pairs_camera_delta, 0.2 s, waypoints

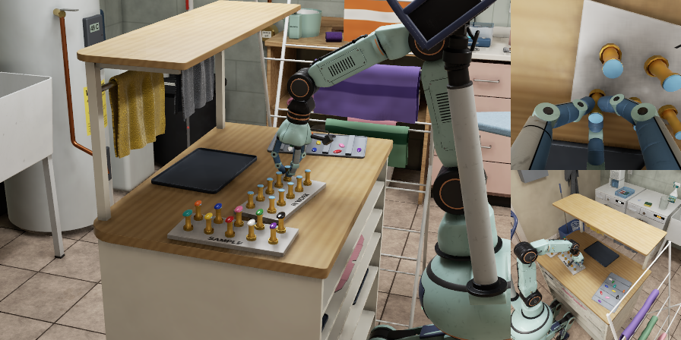R 89 1 1969, -15 88 44, -71 22 -67, 6, tips 0 -10 146, 10 6 146, -10 6 145. Base. Camera 1600, 0 -93 -36

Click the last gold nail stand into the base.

position x=+0 y=-3 z=-1 rotation rx=-0.1 ry=+0.1 rz=-0.2 grip=+10 thumb thumb_x=+1 thumb_y=+24 thumb_z=-16 index index_x=-26 index_y=-20 index_z=-23 middle middle_x=+23 middle_y=-15 middle_z=-18
